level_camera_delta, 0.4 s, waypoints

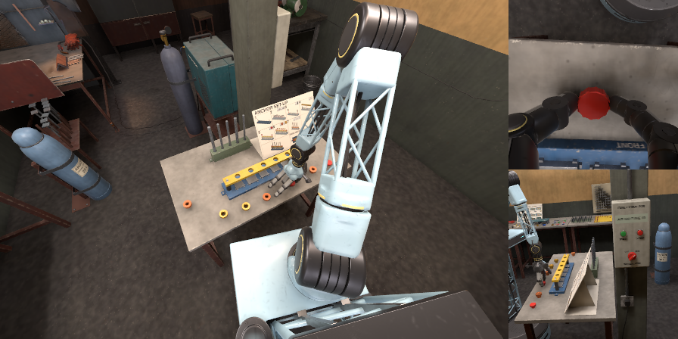R 210 899 550, 0 100 0, -88 0 -47, 33, tips 0 -29 177, 30 124 158, 0 27 179, -30 124 157. Camera 929, 0 82 58, 100 0 0

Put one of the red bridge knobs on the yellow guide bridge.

R500489501500498500482t500528488i500488509m500457479r500487510
